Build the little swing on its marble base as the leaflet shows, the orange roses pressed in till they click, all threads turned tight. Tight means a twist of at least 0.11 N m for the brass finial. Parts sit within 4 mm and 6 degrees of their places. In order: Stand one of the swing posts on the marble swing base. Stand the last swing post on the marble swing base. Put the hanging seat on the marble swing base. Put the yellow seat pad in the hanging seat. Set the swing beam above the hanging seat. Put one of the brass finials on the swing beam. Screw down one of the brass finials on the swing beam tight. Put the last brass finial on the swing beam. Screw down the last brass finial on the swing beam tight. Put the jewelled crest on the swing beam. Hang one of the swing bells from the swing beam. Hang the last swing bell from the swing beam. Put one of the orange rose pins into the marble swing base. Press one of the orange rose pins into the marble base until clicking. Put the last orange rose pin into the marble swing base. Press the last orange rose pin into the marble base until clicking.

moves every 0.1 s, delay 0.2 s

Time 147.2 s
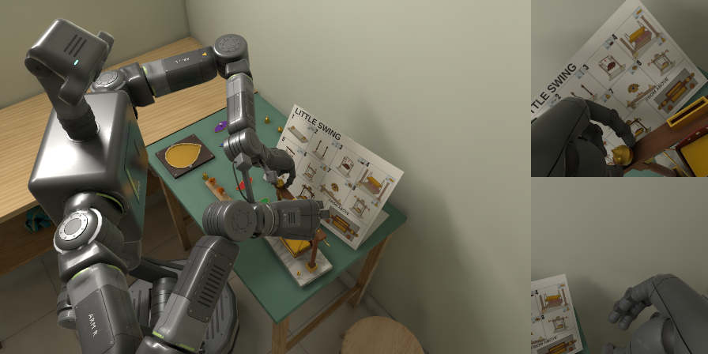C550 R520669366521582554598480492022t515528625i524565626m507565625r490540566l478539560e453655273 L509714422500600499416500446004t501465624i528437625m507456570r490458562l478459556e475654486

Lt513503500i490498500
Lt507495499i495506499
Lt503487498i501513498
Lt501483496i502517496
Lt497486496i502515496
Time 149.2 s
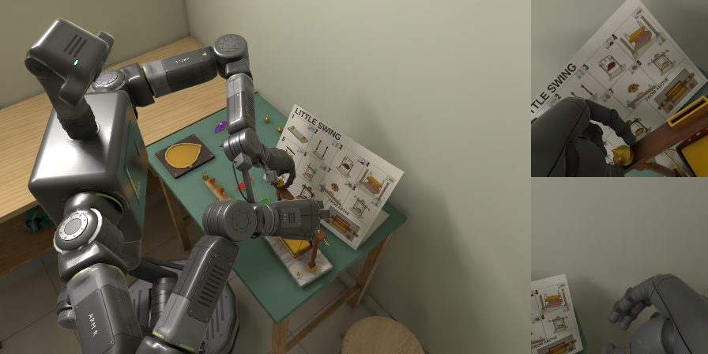C550 R520669366521582554598480492022t515528625i524565626m507565625r490540566l478539560e453655273 L509714422500600499416499446008t505468625i525434625m507456570r490458562l478459556e475654486

Lt509499499i492502499
Lt504490497i498510498
Lt501484496i502516497
Lt497485496i502516496
hold
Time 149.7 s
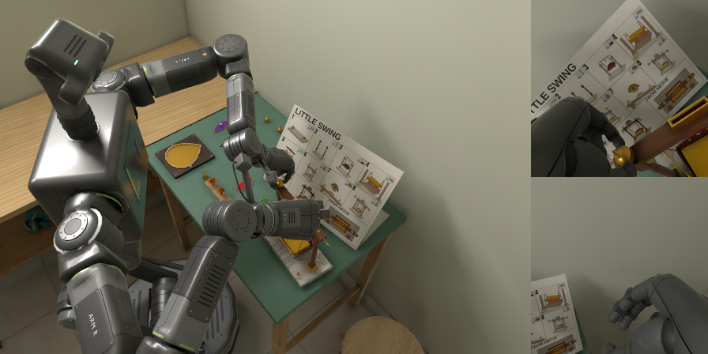C550 R520669366521582554598480492022t515528625i524565626m507565625r490540566l478539560e453655273 L509714422500600499416500445006t517467624i515435625m507456570r490458562l478459556e475654486

Lt497486496i503515495
Lt498485496i504516495
Lt499484496i505516495
Lt499483496i504516495
Lt500482496i503516495
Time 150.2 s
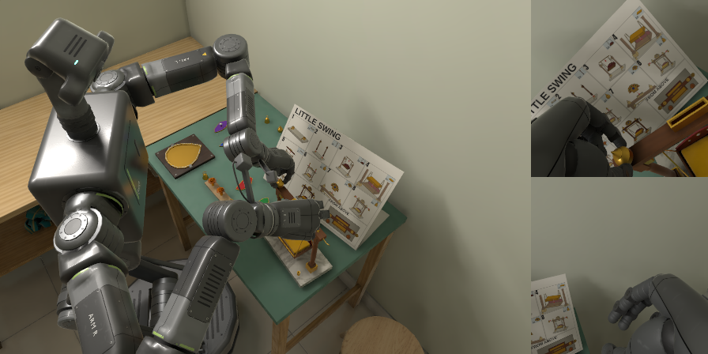C550 R520669366521582554598480492022t515528625i524565626m507565625r490540566l478539560e453655273 L509714422500600499416500445005t511466624i518437625m507456570r490458562l478459556e475654486

Li502516495
Lt504483497i500516495
Lt498499500i503503500
Lt497502500i503500500
Lt496503500i504498500
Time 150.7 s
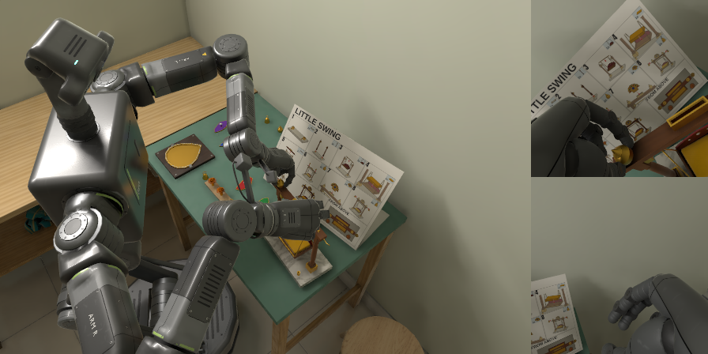C550 R520669366521582554598480492022t515528625i524565626m507565625r490540566l478539560e453655273 L509714422500600499416500445000t503462624i527440625m507456570r490458562l478459556e475654486

Lt498504500i501497500
Lt504506500i495494500
Lt512507500i489493500
Lt515506500i486494500
Lt512502500i491499500
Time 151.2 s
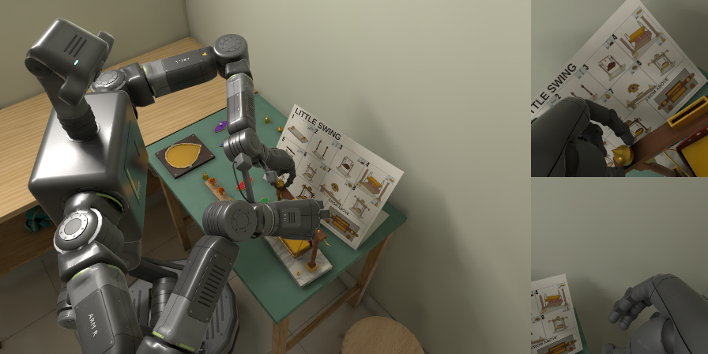C550 R520669366521582554598480492022t515528625i524565626m507565625r490540566l478539560e453655273 L509714422500600499416499446010t508469624i522433625m507456570r490458562l478459556e475654486

Lt506494499i496507499
Lt502486497i501515497
Lt500483496i502517496
Lt497485496
Li503515495
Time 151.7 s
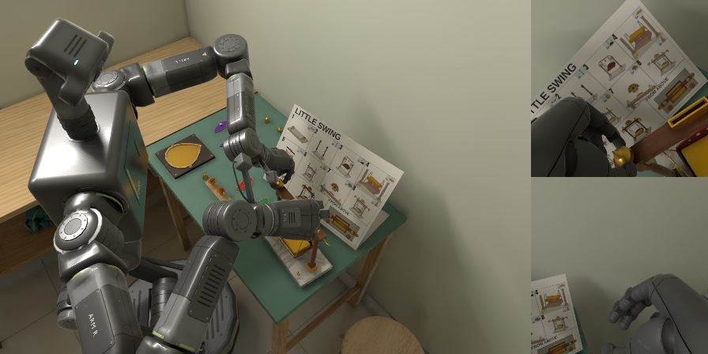C550 R520669366521582554598480492022t515528625i524565626m507565625r490540566l478539560e453655273 L509714422500600499416499445006t516467624i515436625m507456570r490458562l478459556e475654486

Lt497485496
Lt498484495i504516494
Lt499483496i504516495
Lt500482496
Lt501482496i502516495
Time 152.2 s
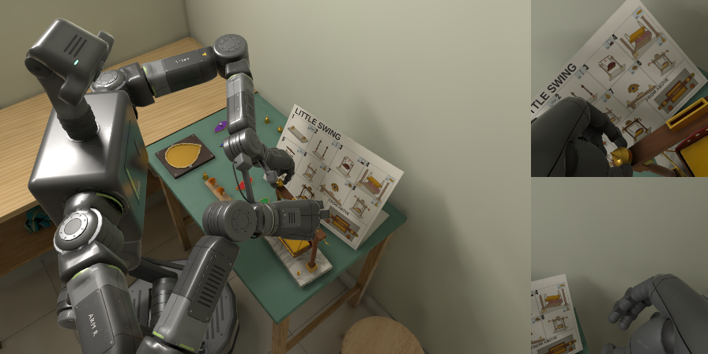C550 R520669366521582554598480492022t515528625i524565626m507565625r490540566l478539560e453655273 L509714422500600499416499445005t510466624i520437625m507456570r490458562l478459556e475654486

Lt502482496i501516495
Li499516495
Lt496500500i503501500
Lt495503500i504498500
Lt497504500i504497500
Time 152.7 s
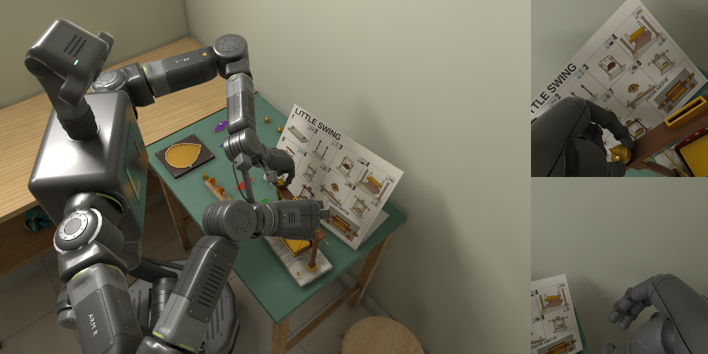C550 R520669366521582554598480492022t515528625i524565626m507565625r490540566l478539560e453655273 L509714422500600499416500445000t503461624i526441625m507456570r490458562l478459556e475654486

Lt502506500i499494500
Lt509508500i492493500
Lt514507500i486493500
Lt513504500i488497500
Lt508497499i494503499
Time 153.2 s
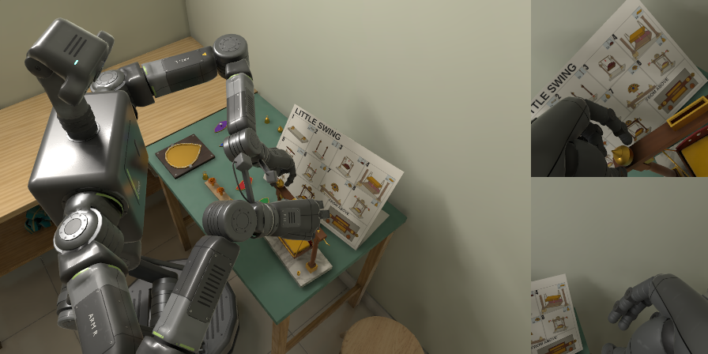C550 R520669366521582554598480492022t515528625i524565626m507565625r490540566l478539560e453655273 L509714422500600499416499446010t509469624i522433625m507456570r490458562l478459556e475654486

Lt503489498i499512498
Lt501484496i502517496
Lt497486496i502516496
Lt497486496
Li503515496
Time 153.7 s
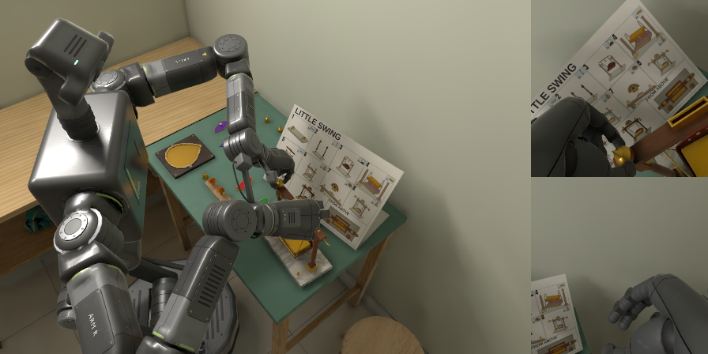C550 R520669366521582554598480492022t515528625i524565626m507565625r490540566l478539560e453655273 L509714422500600499416500445006t516467624i515436625m507456570r490458562l478459556e475654486

Lt498485496i504515495
Lt499484496i505516495
Lt499483496i504516495
Lt500482496i503516495
Li501516495
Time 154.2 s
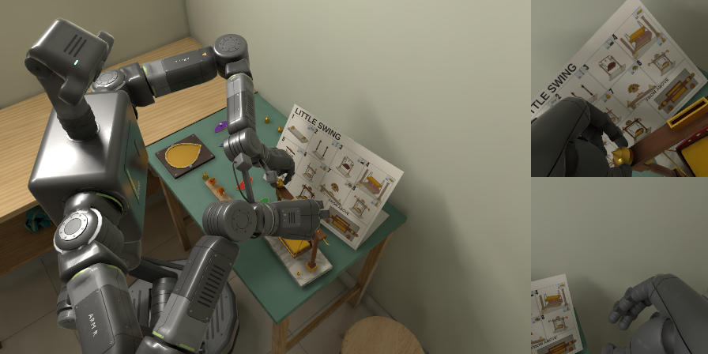C550 R520669366521582554598480492022t515528625i524565626m507565625r490540566l478539560e453655273 L509714422500600499416500445004t509466624i521437625m507456570r490458562l478459556e475654486

Lt503483497i500516495
Lt506488498i499512496
Lt502494500i500506498
Lt497502500i503499500
Lt496503500i504497500
